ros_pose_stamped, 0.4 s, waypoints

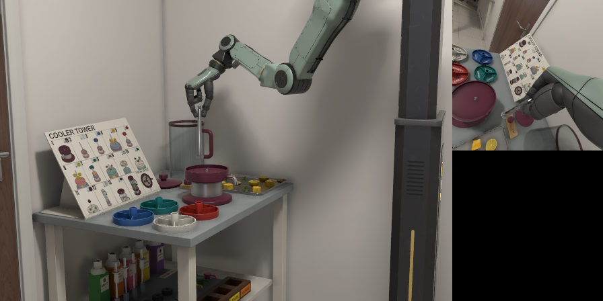R 653 -227 291, 1 -1 -100, 81 59 1, 0, tips 19 43 149, 21 70 150, 8 54 76, -14 52 67. Camera -238 1842 548, 35 -92 -17, -93 -36 -1
pose: {position: {x: 0.6528, y: -0.2267, z: 0.2912}, orientation: {x: 0.452, y: 0.892, z: -0.001, w: 0.008}}
gripper: {position: 0.0001}
thumb: {thumb_x: 0.0194, thumb_y: 0.0431, thumb_z: 0.1492}
index: {index_x: 0.0214, index_y: 0.0701, index_z: 0.1501}
middle: {middle_x: 0.0082, middle_y: 0.0544, middle_z: 0.0758}
ring: {ring_x: -0.0141, ring_y: 0.0516, ring_z: 0.0670}

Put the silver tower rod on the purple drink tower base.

pose: {position: {x: 0.6010, y: -0.1458, z: 0.2950}, orientation: {x: 0.349, y: 0.937, z: 0.001, w: -0.001}}
gripper: {position: 0.0000}
thumb: {thumb_x: 0.0222, thumb_y: 0.0601, thumb_z: 0.1438}
index: {index_x: 0.0241, index_y: 0.0543, index_z: 0.1444}
middle: {middle_x: 0.0082, middle_y: 0.0540, middle_z: 0.0759}
